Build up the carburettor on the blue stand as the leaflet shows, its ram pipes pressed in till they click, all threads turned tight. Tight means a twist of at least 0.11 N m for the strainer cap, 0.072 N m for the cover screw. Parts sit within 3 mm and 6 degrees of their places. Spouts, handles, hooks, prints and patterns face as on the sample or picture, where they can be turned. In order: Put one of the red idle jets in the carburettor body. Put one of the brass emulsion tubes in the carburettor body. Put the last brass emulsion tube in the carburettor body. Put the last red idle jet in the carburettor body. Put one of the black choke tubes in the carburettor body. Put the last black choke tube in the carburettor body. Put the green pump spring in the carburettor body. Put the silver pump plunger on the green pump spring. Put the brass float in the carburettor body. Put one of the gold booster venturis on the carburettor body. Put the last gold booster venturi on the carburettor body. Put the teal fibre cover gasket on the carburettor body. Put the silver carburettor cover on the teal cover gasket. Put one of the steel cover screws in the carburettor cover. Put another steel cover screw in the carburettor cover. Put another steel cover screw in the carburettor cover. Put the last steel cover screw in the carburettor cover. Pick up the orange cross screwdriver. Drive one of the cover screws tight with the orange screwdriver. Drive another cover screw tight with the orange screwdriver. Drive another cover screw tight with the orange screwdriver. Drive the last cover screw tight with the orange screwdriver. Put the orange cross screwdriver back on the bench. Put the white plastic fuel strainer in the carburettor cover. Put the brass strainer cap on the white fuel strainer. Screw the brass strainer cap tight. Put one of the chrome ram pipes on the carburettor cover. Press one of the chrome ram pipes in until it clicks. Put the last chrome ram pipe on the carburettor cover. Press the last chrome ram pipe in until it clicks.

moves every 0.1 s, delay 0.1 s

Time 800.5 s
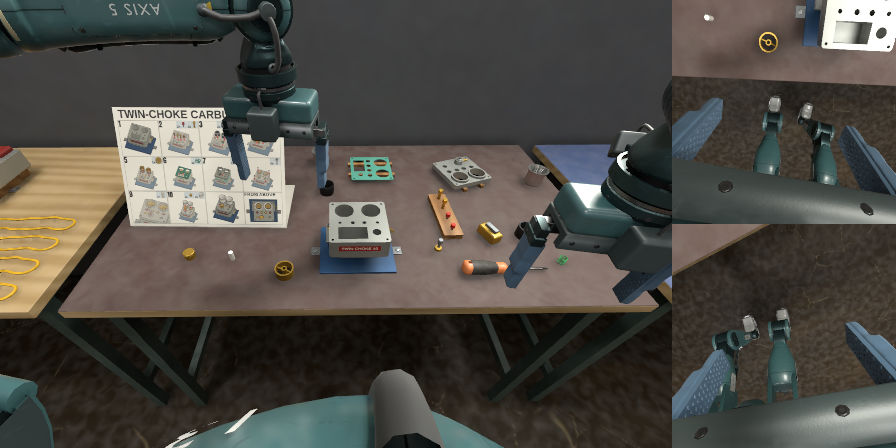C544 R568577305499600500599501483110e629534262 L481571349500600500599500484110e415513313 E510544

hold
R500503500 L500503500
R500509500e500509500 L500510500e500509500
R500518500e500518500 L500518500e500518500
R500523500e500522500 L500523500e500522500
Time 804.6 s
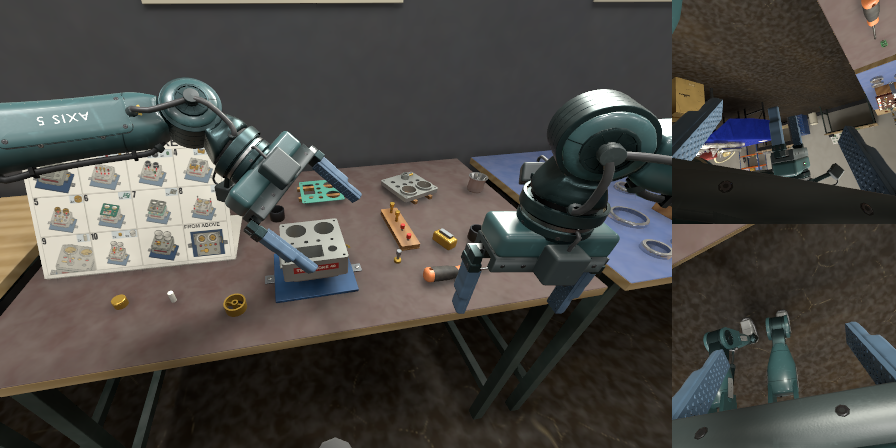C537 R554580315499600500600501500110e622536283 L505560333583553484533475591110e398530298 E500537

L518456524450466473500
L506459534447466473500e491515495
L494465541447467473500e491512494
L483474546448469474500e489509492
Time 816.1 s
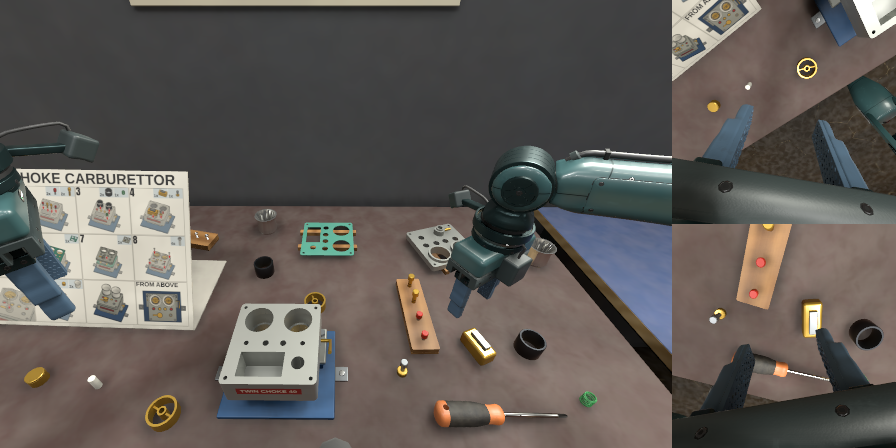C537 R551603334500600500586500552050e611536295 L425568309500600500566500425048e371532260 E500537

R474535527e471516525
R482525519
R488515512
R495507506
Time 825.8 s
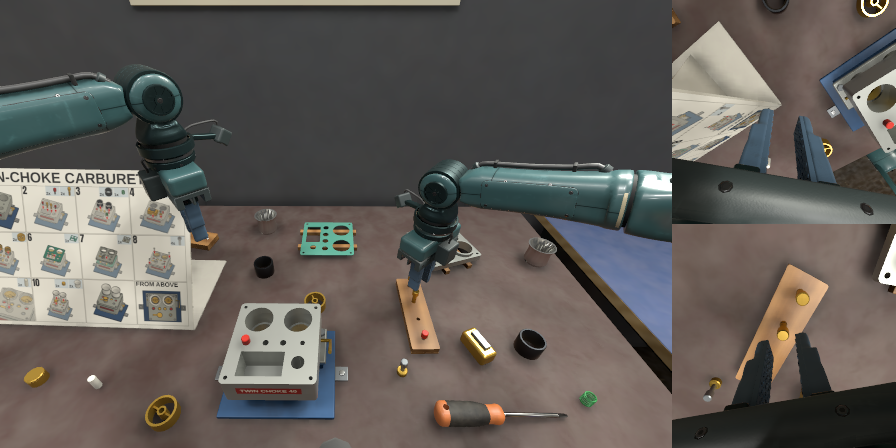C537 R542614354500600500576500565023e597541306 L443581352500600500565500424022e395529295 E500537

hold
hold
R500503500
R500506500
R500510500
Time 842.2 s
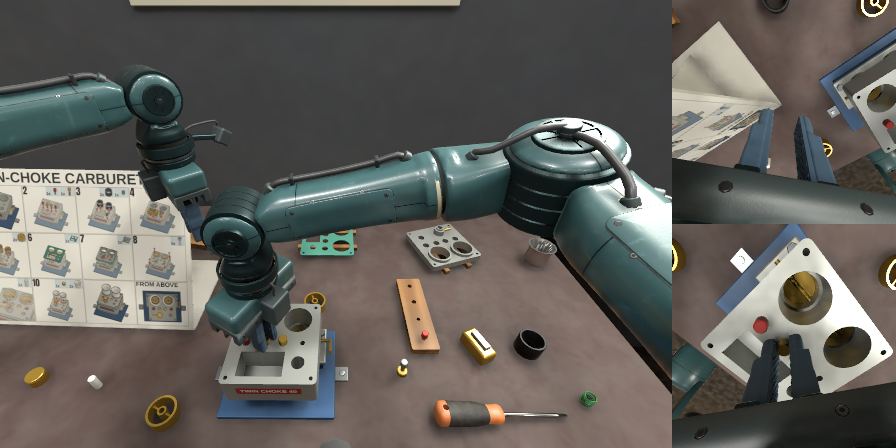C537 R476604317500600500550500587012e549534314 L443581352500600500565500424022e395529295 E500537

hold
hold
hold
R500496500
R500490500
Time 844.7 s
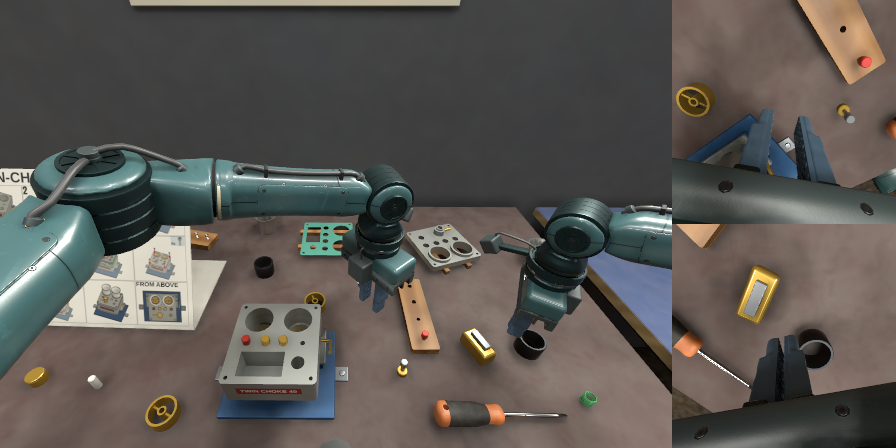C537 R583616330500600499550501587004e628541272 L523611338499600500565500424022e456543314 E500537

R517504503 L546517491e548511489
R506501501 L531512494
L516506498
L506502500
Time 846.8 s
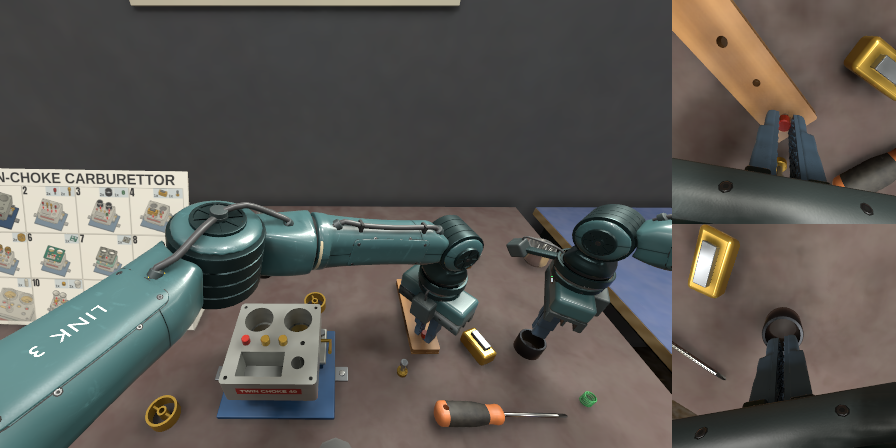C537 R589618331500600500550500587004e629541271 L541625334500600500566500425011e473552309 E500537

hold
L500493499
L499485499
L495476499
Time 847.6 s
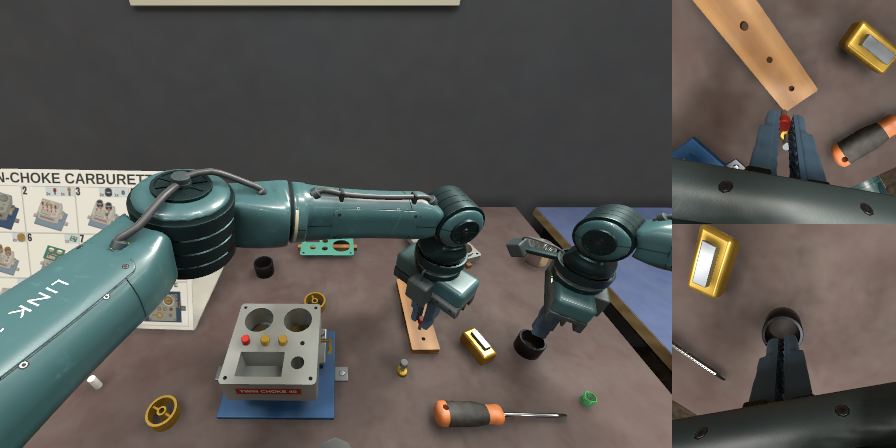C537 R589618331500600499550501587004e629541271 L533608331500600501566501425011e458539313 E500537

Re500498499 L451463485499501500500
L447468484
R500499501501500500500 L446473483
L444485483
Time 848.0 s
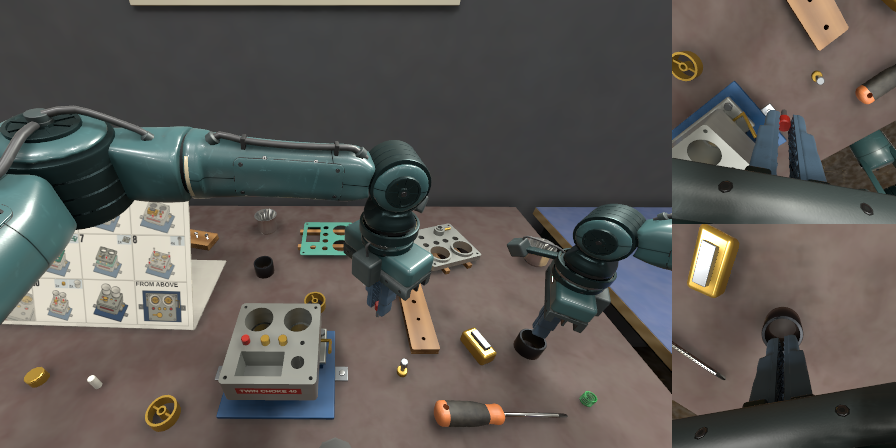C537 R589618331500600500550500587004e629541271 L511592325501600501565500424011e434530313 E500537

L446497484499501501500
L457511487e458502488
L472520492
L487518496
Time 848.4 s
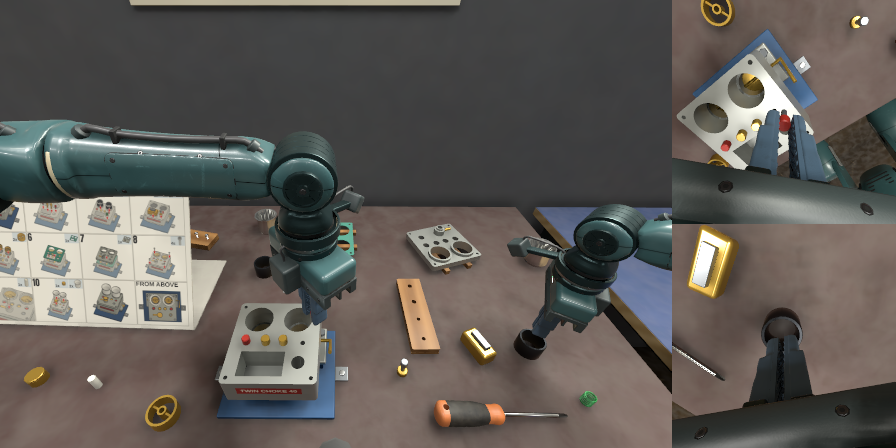C537 R590618331500600500550500587004e630541271 L491592318500600500565500424011e416530308 E500537

L496513499
hold
L500502500
hold
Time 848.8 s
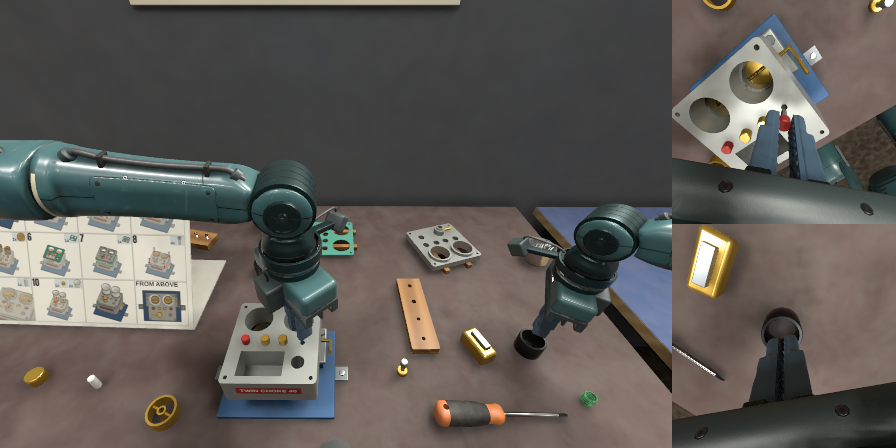C537 R590618331500600500550500587004e629541271 L489597318500600500564500424011e415532308 E500537

hold
L500501500
L500502500
L501504500
L501505500
L500505500
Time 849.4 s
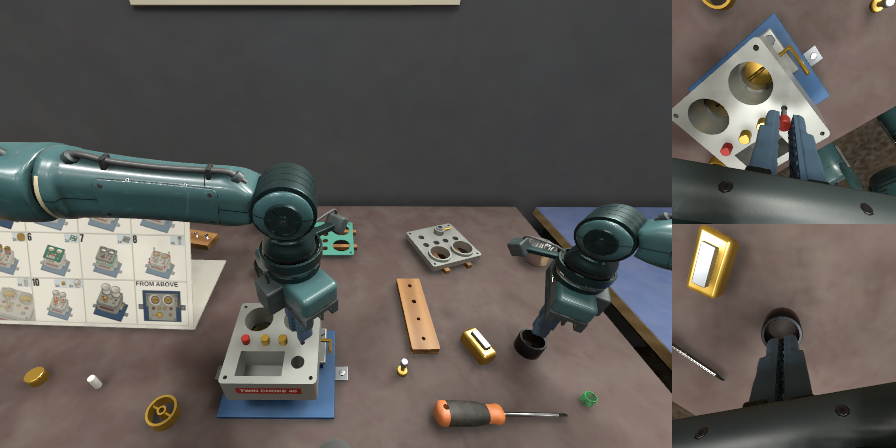C537 R590618331500600500550500587004e629541271 L489598318500600500564500424011e415533308 E500537

L500504500
L500504500
L500505500
L500505500
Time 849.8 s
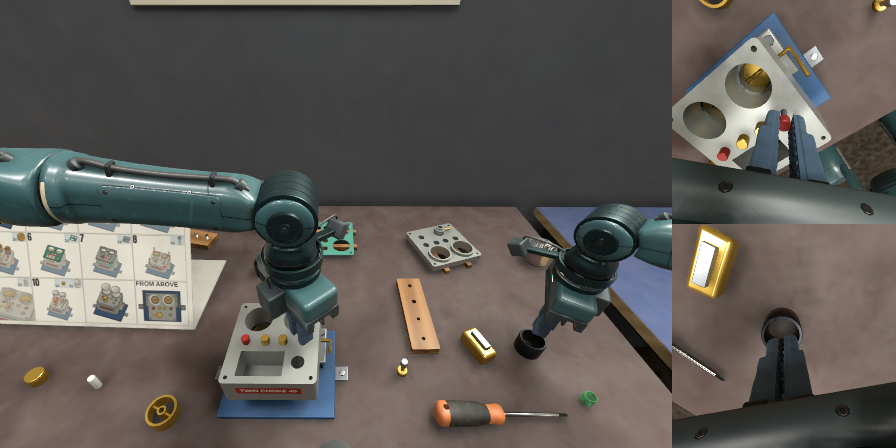C537 R590618331500600500550500587004e629541271 L489600318500600500564500424011e415534308 E500537

L500505500
L500505500
L500505500
L500505500
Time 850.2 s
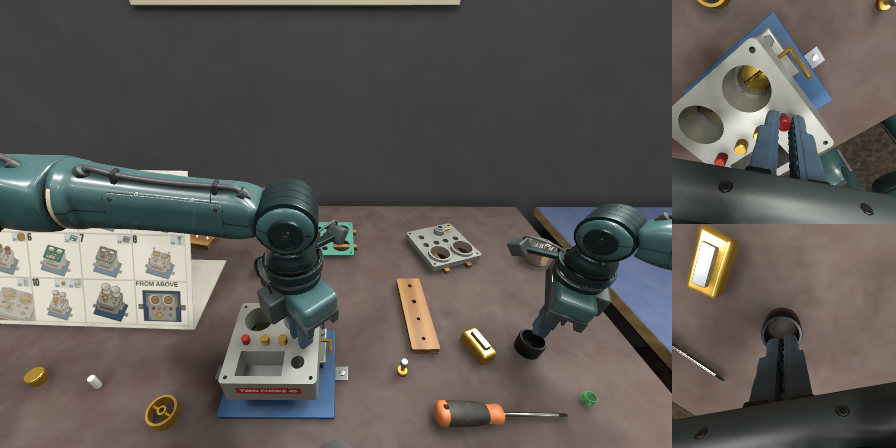C537 R590618331500600500550500587004e629541271 L489603318500600500564500424011e416535308 E500537

L500504500
L500502501
L500501500
L500501500
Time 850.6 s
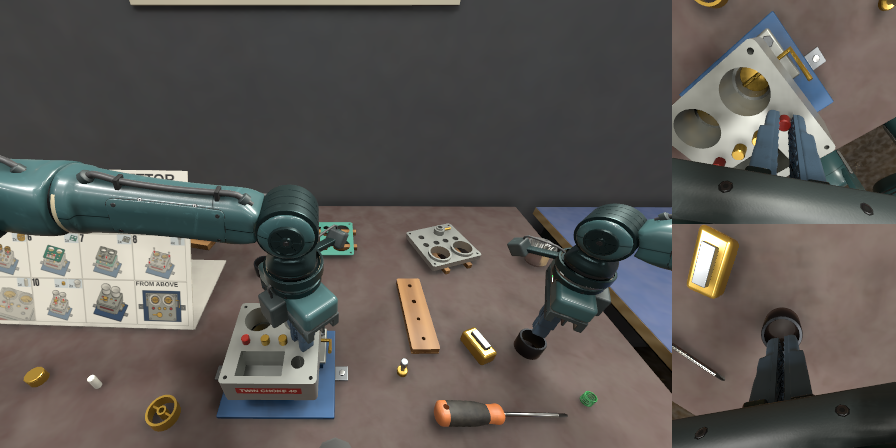C537 R590618331500600500550500587004e629541271 L489604318500600500564500424011e416536309 E500537

hold
hold
R500504499 L500501500500500500507
R499508499
R499512499
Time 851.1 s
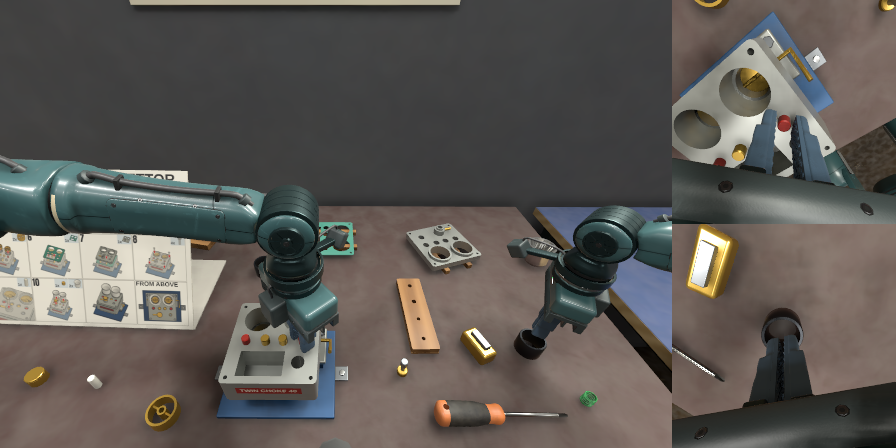C537 R589619331500600500550500587004e629541271 L489604318500600500564500424018e416536309 E500537

R499513500
R500513500
R500512500
R500509500
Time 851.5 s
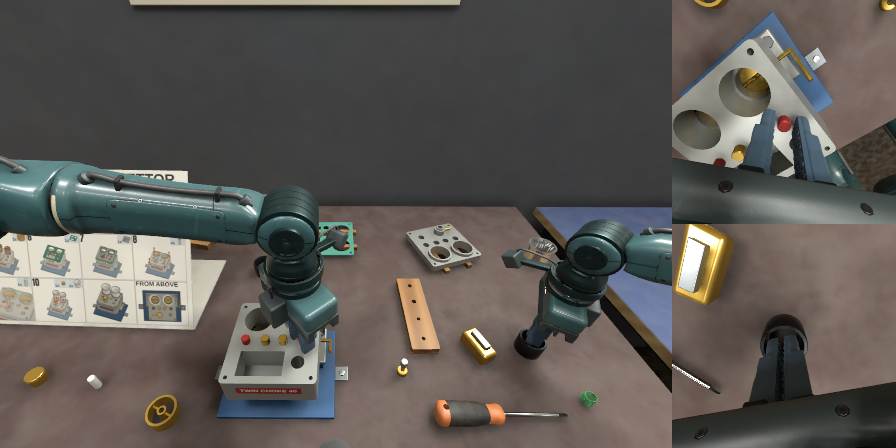C537 R589625331500600500550500587004e629543272 L489604318500600500564500424018e416536309 E500537

R500506500500500500511
hold
hold
hold
hold
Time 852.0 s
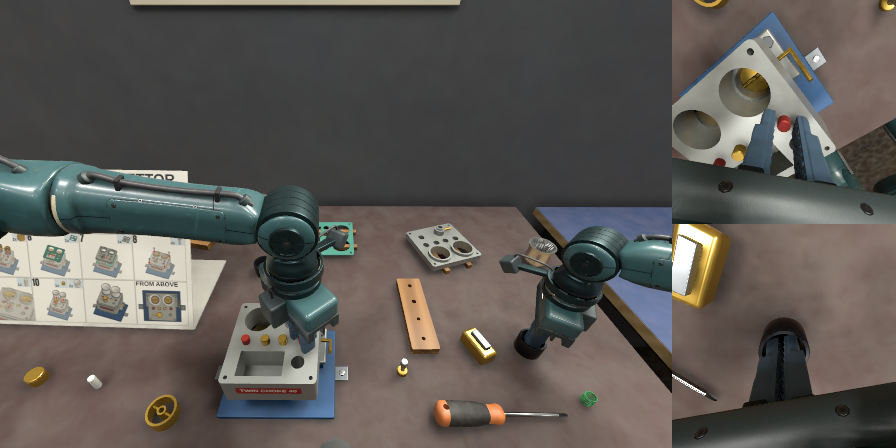C537 R589627331500600500549500587004e628543273 L489604318500600500564500424018e416536309 E500537

hold
hold
hold
hold
R500493500 L500494500
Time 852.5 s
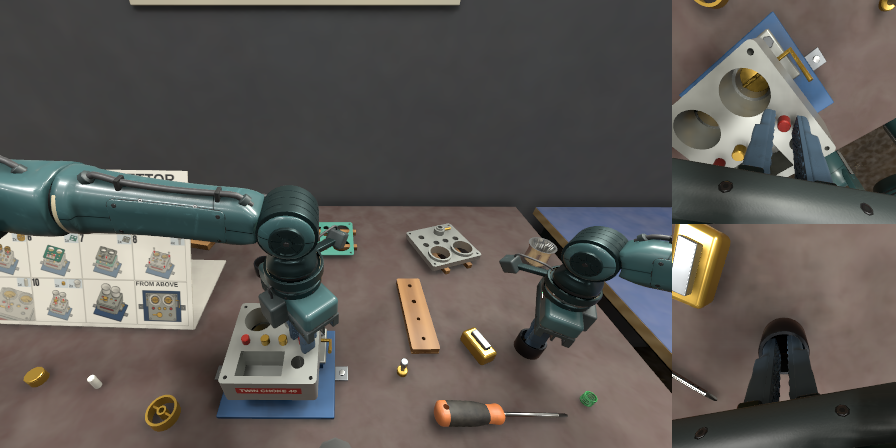C537 R589627331500600500549500587009e628543273 L489604318500600500564500424018e416536309 E500537

R498486500 L499486501
R487475499 L497479506
R475468498e495488508 L493477514
R461465499 L486481529500499500500
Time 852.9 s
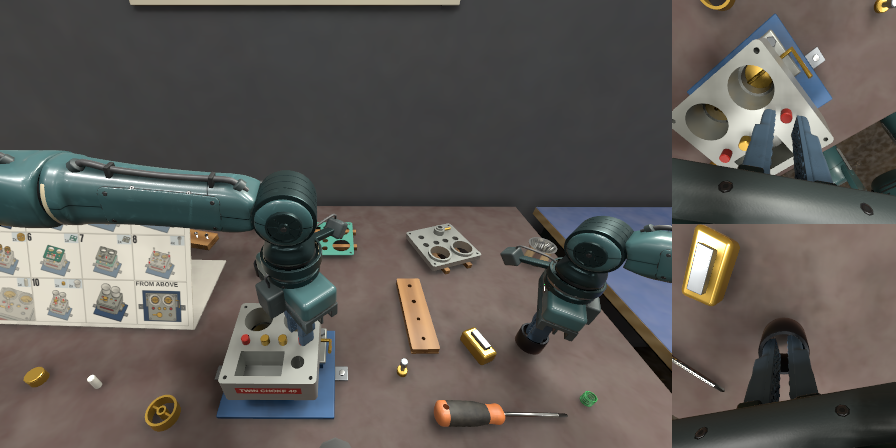C537 R585618330500600500550500587010e628540273 L488597320500600500564500423018e414532308 E500537

R451468499 L480489543500498500489
R445471498 L476503551500497500500e492504497
R443474499 L475515553500496500500e497509500
R442477499 L475522552500495500500e501513502
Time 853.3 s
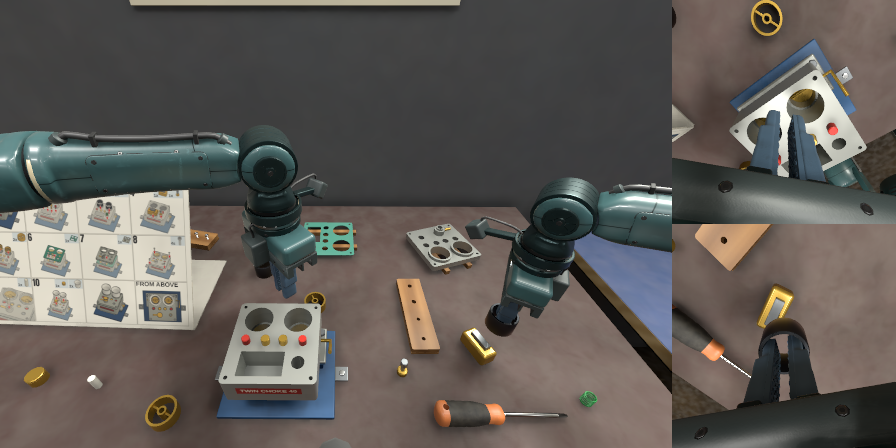C537 R564605330500600501550499587010e620535285 L479595339500600500567500426004e411534307 E500537

R442479499 L476527551501494500500e506515504
R441480500499500501500 L476530550501494500500e511516506
R440481500 L477531549501495500500
R439483500e454487529 L478530548501495500500
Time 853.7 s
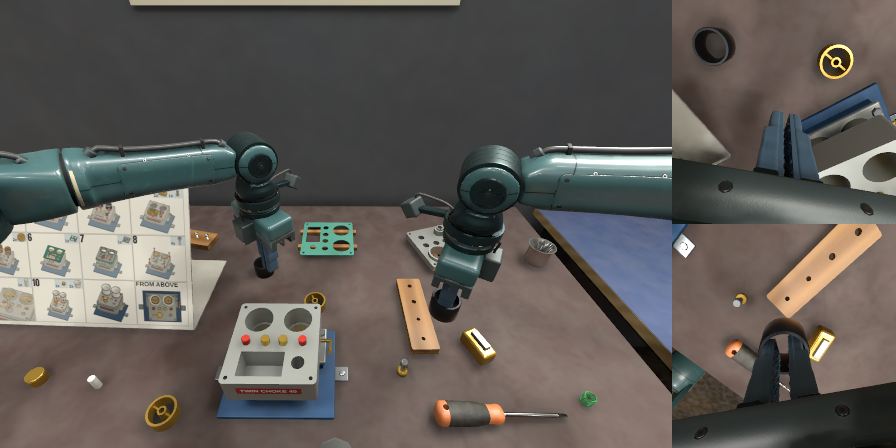C537 R537596330500600500550500587010e603529300 L468607361500600499573499432004e416542309 E500537

R439486500e449488526 L480527544501496500500
R439490499e446493523 L485520533
R439494498e445497519 L491512520501499500500
R439500497e444500515 L497505510
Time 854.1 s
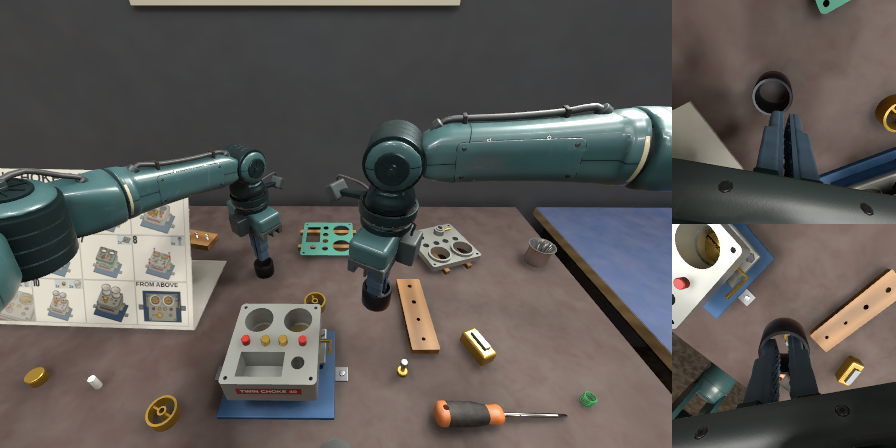C537 R510590329500600500550500587010e579525310 L459617377500600499576499435004e426548312 E500537

R443507497e447505511 L500502503
R458515498e460510507
R475521499e475511504
R489519499
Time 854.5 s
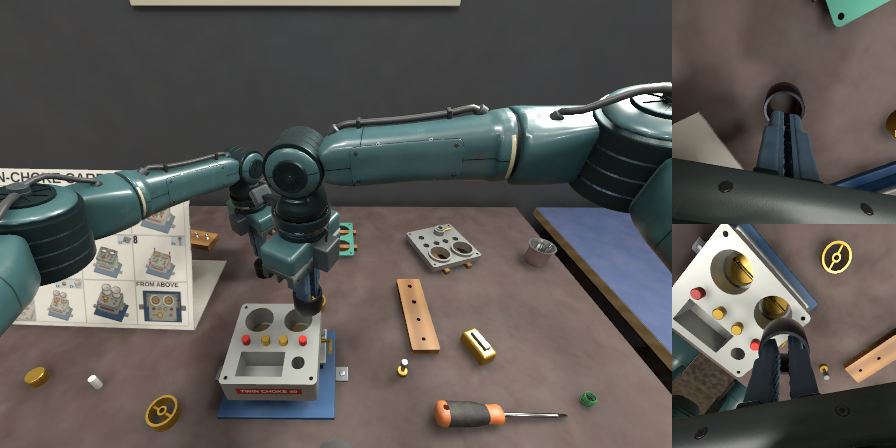C537 R489595328500600500550500587010e561529314 L459618379500600500577500436004e427549312 E500537

R497512500
R501506501500500500500
R501502501
hold
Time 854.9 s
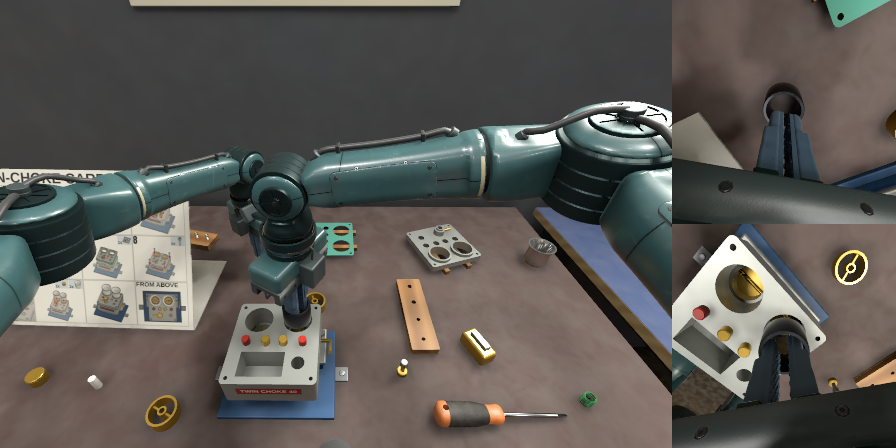C537 R487599328500600500550500587010e560531314 L459618379500600500577500436004e427549312 E500537

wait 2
R500501500
R500503500
R500505500
R500505500
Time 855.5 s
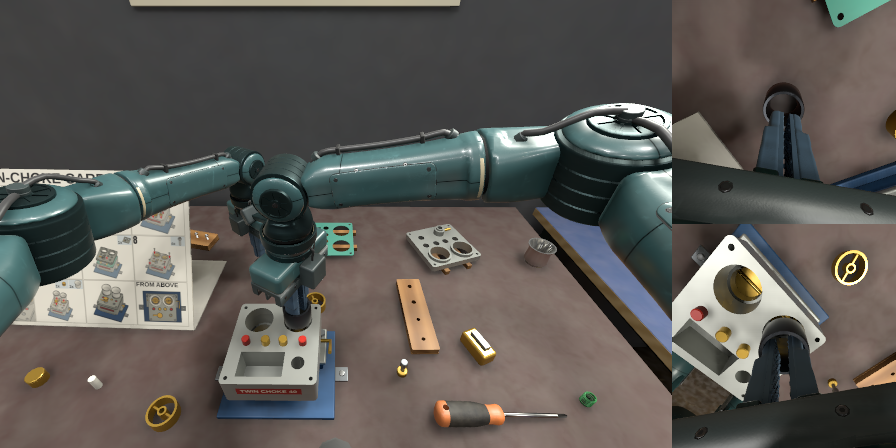C537 R487600328500600500550500587010e560531314 L459618379500600500577500436004e427549312 E500537

R500505500
R500506499
R500506499
R500505500
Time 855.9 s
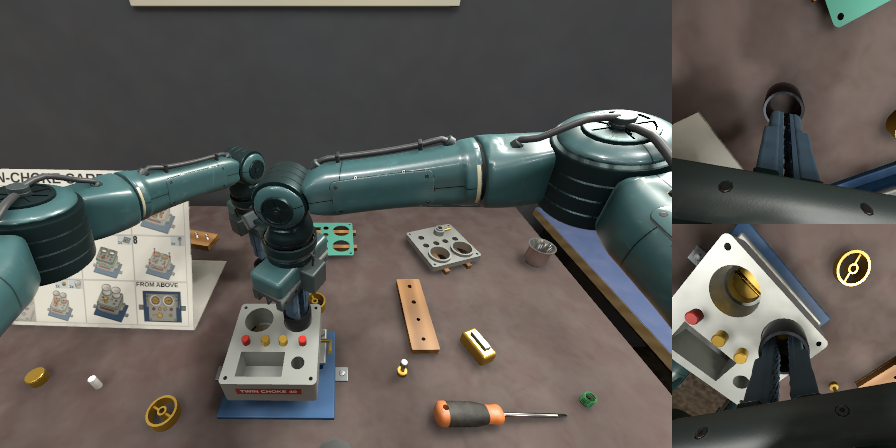C537 R487603328500600500550500587010e559533315 L459618379500600500577500436004e427549312 E500537

R500505500
R500505500
R500505500
R500505500
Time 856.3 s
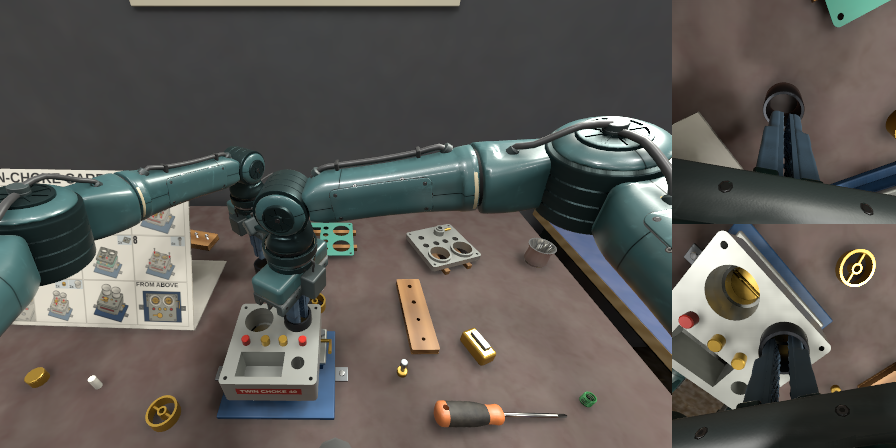C537 R487605328500600500550500587010e559534315 L459618379500600500577500436004e427549312 E500537

R500506500
R500506500
R500505500
R500505500
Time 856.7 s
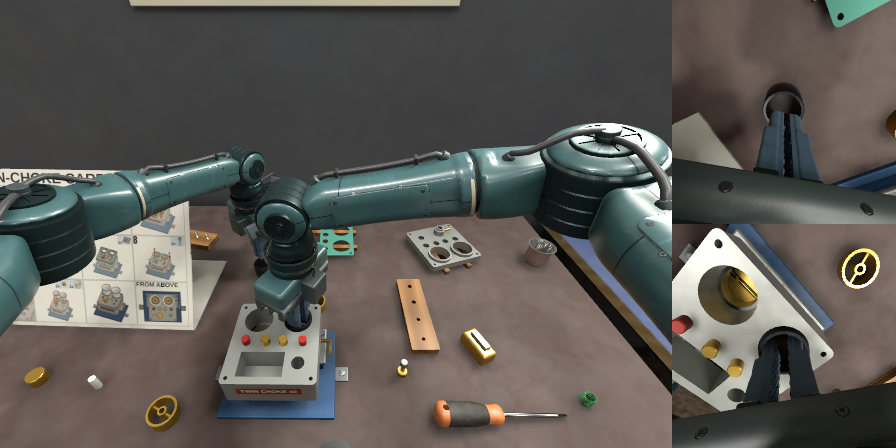C537 R487608328500600500550500587010e559536315 L459618379500600500577500436004e427549312 E500537

R500505500
R500505500
R501505500
R501504500
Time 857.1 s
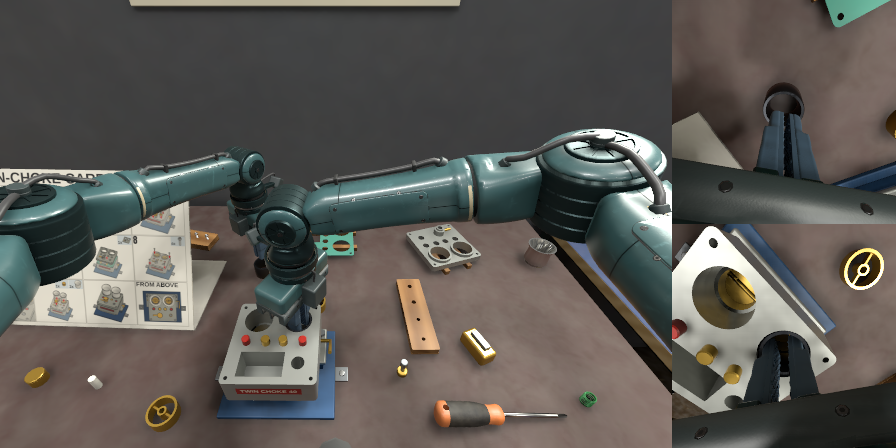C537 R487610328500600500550500587010e559537315 L459618379500600500577500436004e427549312 E500537

R500502500
R500501500
hold
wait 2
R500500500500500500496 L500504501
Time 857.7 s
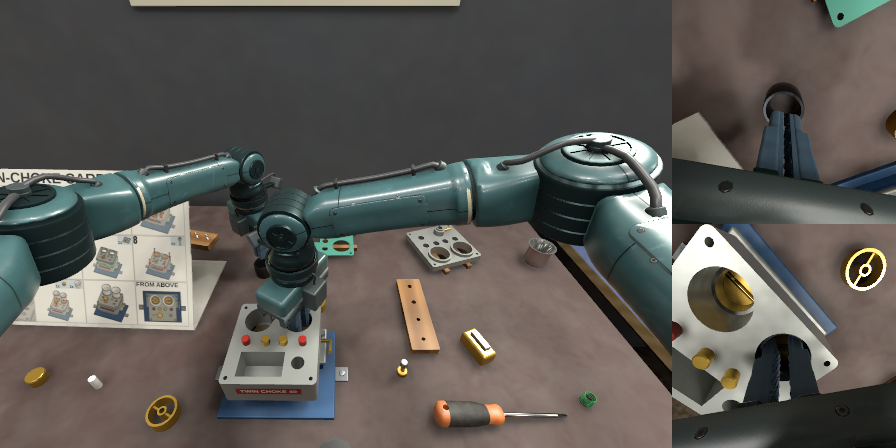C537 R487611328500600500550500587010e559537315 L459618379500600500577500436004e427549312 E500537

L500509501
L500512501
L500513501
L500513500
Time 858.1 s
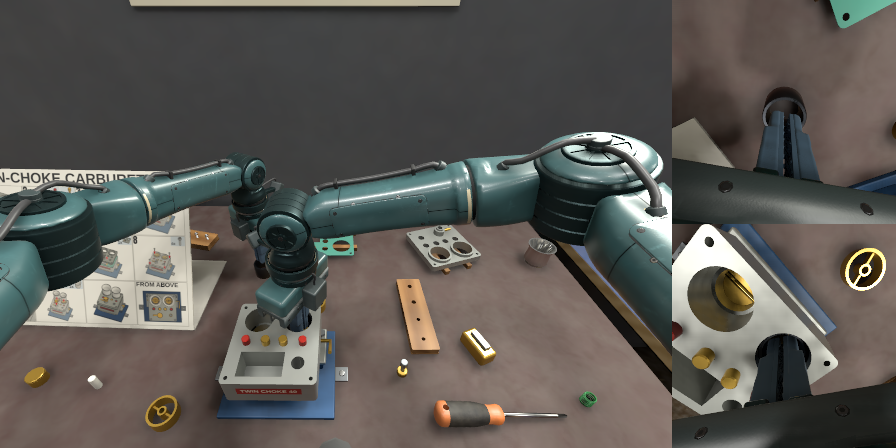C537 R487611328500600500550500587002e559537315 L459623379500600500577500436004e428552312 E500537

L500512500
L500509500
L500507500500500500511
hold
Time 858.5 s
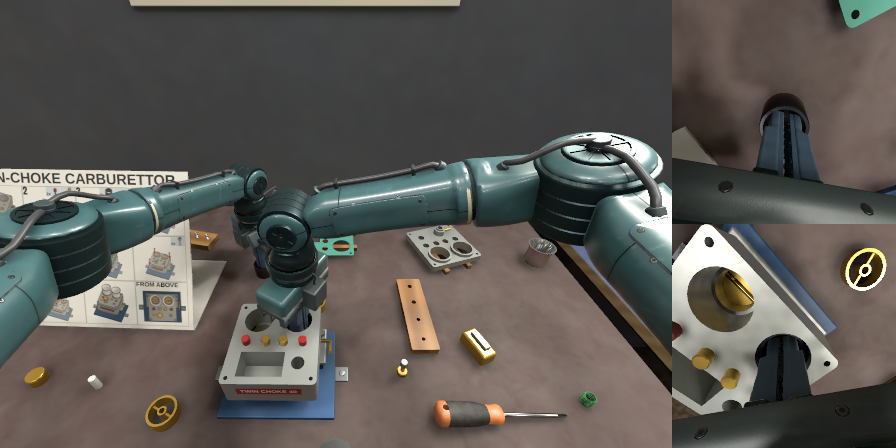C537 R487611328500600500550500587002e559537315 L459627379500600500577500436006e429554312 E500537

L500500500
hold
hold
hold
R500493500 L500494500
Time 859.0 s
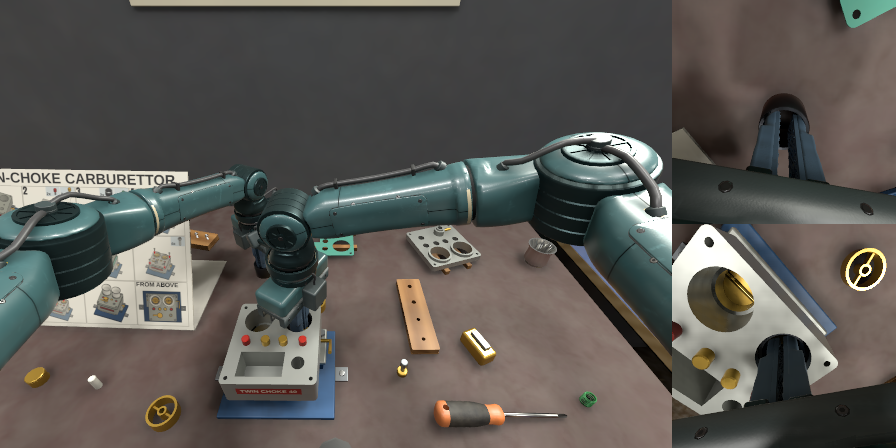C537 R487611328500600500550500587002e559537315 L459627379500600500577500436010e429554312 E500537

R501485500 L500487499
R502477499e505484498 L502475491
R505473499 L504466482
R518475497500501500500 L506461471e469472493
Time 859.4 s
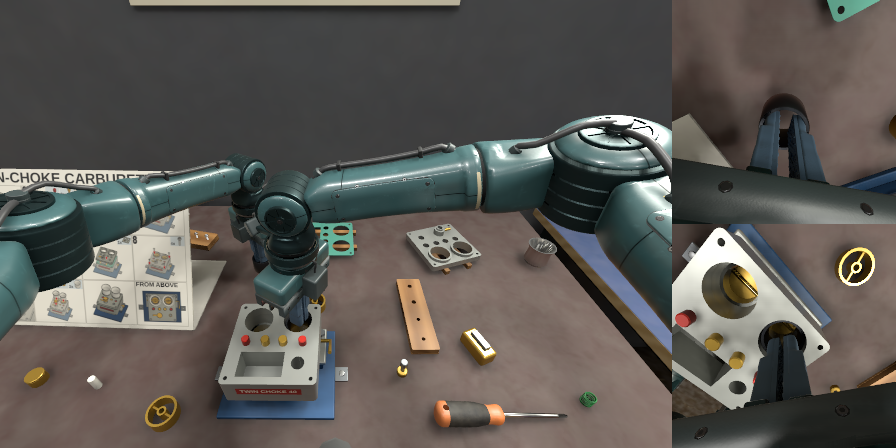C537 R488602327500600500550500587002e561531314 L460617375500600500577500436010e423548311 E500537

R534480494500503500524 L509460460
R548488492500504500500 L510461454
R556496490499506500500e553493487 L511463453
R560503489499507500500 L511466451
